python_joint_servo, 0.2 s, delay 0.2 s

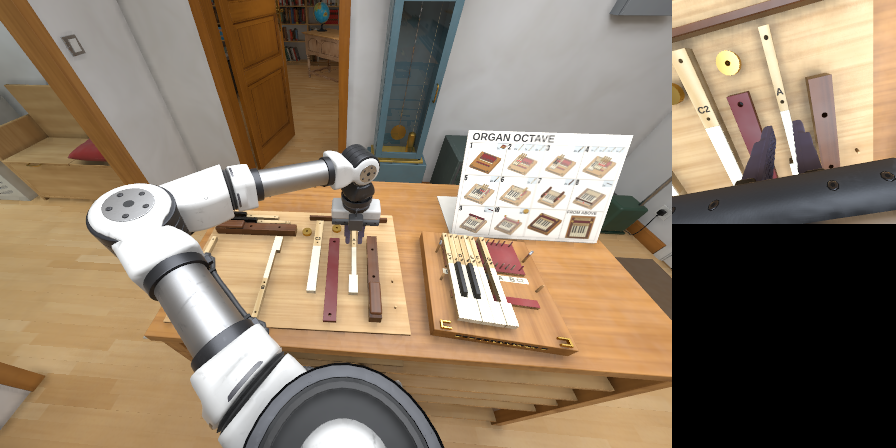R joints -57 103 90 116 79 84 -59, 679 -12 971, 1 -1 -100, 1 -100 1, 21. Torso joints 666. Base. Camera 251 5 1459, 70 5 -71, 7 -100 0
arm.servo_j([-0.999, 1.790, 1.578, 2.029, 1.379, 1.461, -1.033])
arm.gripper.move(0.021)
torso.move(0.666)
base.move(0.000, 0.000, 0.000)

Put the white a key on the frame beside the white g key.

arm.servo_j([-0.993, 1.784, 1.594, 2.033, 1.394, 1.453, -1.042])
